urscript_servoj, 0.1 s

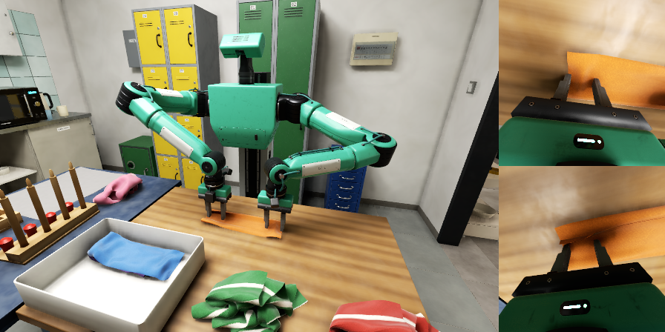R joints 101 9 -123 101 -84 57 -91, 504 14 14, 0 0 -100, 4 100 0, 47. L joints 69 51 -84 113 73 -85 60, 511 236 14, 1 1 -100, -4 -100 -1, 43. Torso joints 594. Base. Camera 1189 341 516, -89 -26 -38, -28 96 0
servoj([1.7689, 0.1608, -2.1532, 1.7585, -1.4590, 1.0002, -1.5956]) # right
rq_move(146) # right
servoj([1.2000, 0.8970, -1.4701, 1.9801, 1.2713, -1.4886, 1.0394]) # left
rq_move(156) # left
set_torso([0.594])
set_base([0.000, 0.000, 0.0000])

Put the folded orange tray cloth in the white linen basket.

servoj([1.7591, 0.1585, -2.1527, 1.7544, -1.4644, 0.9890, -1.5937]) # right
rq_move(170) # right
servoj([1.1953, 0.8916, -1.4727, 1.9773, 1.2666, -1.4847, 1.0427]) # left
rq_move(168) # left
